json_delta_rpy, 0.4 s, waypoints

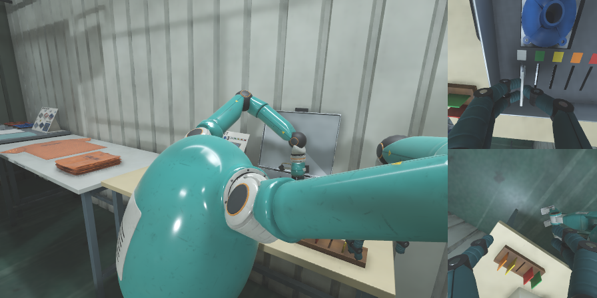R 328 -303 153, 0 0 -100, -96 28 0, 96, tips 0 -57 146, 12 56 147, -12 56 147. L 462 121 77, 4 -15 -99, 83 56 -5, 0, tips 0 8 143, 12 -8 145, -12 -8 145. Base. Camera -191 -605 511, 37 89 -25, 92 -38 1

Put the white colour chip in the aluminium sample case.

{"right": {"position": {"x": 0.2, "y": -0.2, "z": -0.2}, "thumb": {"thumb_x": 0.0, "thumb_y": -0.6, "thumb_z": 0.0}, "index": {"index_x": 0.0, "index_y": 0.9, "index_z": -0.1}, "middle": {"middle_x": 0.0, "middle_y": 0.3, "middle_z": 0.0}}, "left": {"position": {"x": 4.0, "y": 2.5, "z": -0.1}, "rotation": {"roll": 0.0, "pitch": 0.0, "yaw": 0.8}, "thumb": {"thumb_x": 0.0, "thumb_y": -15.9, "thumb_z": -8.6}, "index": {"index_x": 0.0, "index_y": 12.5, "index_z": -6.4}, "middle": {"middle_x": 0.0, "middle_y": 13.5, "middle_z": -6.1}}, "base": {"forward": -0.1, "left": 0.1, "turn_left": 0.0}}
